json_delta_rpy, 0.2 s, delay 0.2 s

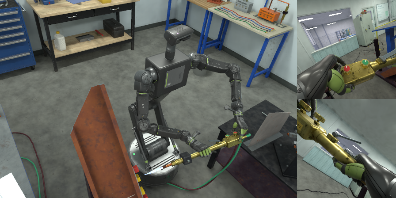R 590 -52 864, 82 3 -57, 57 2 82, 0, tips 76 58 100, 20 33 82, 6 28 75, -8 25 73, -19 25 73. L 589 182 934, 27 -46 -85, -88 22 -41, 39, tips 15 -11 124, 16 -85 126, 7 -45 62, -10 -43 56, -22 -41 51. Base. Camera 1083 -973 2141, -60 47 -65, 57 82 6

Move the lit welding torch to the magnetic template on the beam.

{"right": {"position": {"x": -0.2, "y": -3.5, "z": -16.7}}, "left": {"position": {"x": -0.1, "y": -3.9, "z": -16.8}, "grip": 0.25}}
